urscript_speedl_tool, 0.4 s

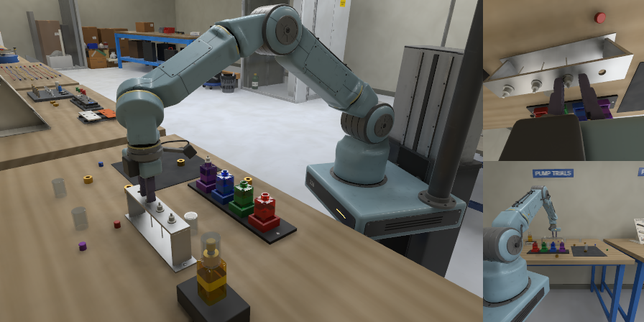R -187 351 627, 0 100 1, -63 -1 77, 22. Base. Camera 448, 1 40 92, 100 -2 0

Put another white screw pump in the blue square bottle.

speedl(in_tool([0.000, 0.000, 0.001, 0.00, 0.00, 0.00]), a=5)
rq_move(235)
set_base([0.000, 0.000, 0.000])
